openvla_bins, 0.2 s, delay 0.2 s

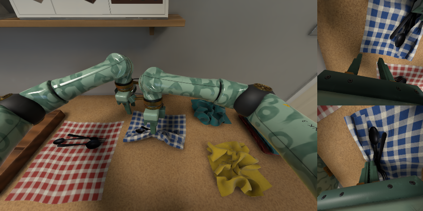R -22 104 443, -1 86 51, 12 -50 86, 2. L -133 12 514, 0 70 71, -15 71 -69, 44. Base. Head 0 46. Camera 1265, 0 -70 -72

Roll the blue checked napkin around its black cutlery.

128 137 120 145 126 126 8 128 128 128 128 128 128 102 128 128 128 128 128
